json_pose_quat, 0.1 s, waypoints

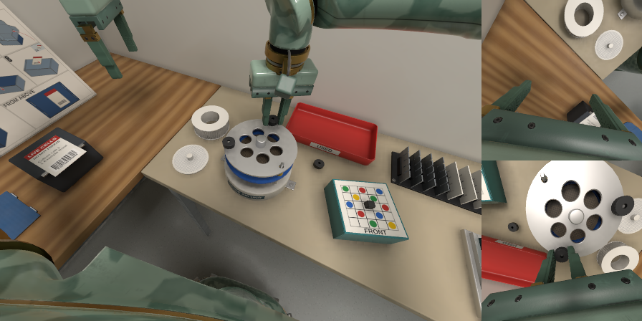R 516 42 130, -1 0 -100, -38 93 1, 23. L 527 403 206, 0 0 -100, -94 -35 0, 110. Base. Head 17 56. Camera 204 21 409, 54 17 -83, 30 -95 0
{"right": {"position": [0.516, 0.042, 0.130], "rotation": [0.003, 0.192, -0.981, -0.003], "gripper": 0.023}, "left": {"position": [0.527, 0.403, 0.206], "rotation": [0.000, 0.822, -0.569, 0.003], "gripper": 0.110}, "base": [0.000, 0.000, 0.000], "head": [0.302, 0.972]}

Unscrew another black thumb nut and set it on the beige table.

{"right": {"position": [0.518, 0.042, 0.129], "rotation": [-0.001, 0.084, -0.996, -0.008], "gripper": 0.037}, "left": {"rotation": [-0.001, 0.823, -0.568, 0.005]}, "head": [0.289, 0.971]}
